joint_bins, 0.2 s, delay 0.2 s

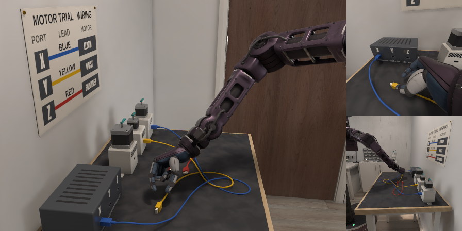R joints -8 81 -37 86 -64 -10 -152, 420 -474 50, 48 46 -74, 67 -74 -2, 12, tips 13 22 104, 13 57 105, 6 36 63, -8 34 55, -18 33 50. Torso joints 724. Base. Camera 775 136 497, -51 -79 -34, -84 54 1

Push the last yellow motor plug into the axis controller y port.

134 118 126 120 125 131 124 38 128 128 128 128 128 128 128 128 128 128 128 128 128 128 128 128 128 128 128
